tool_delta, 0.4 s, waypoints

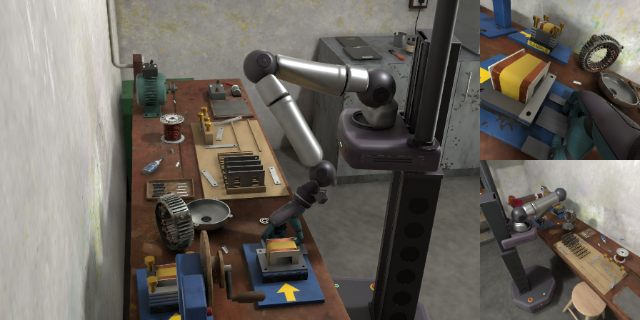R 136 982 1354, 3 97 -24, -99 0 -12, 28, tips 16 17 107, 16 76 107, 6 43 74, -10 40 66, -21 40 60. Base. Camera 994, 1 46 89, 100 -2 0

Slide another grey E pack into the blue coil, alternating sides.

R499499504t501500500i500500500r500500500l500500500 B500500500
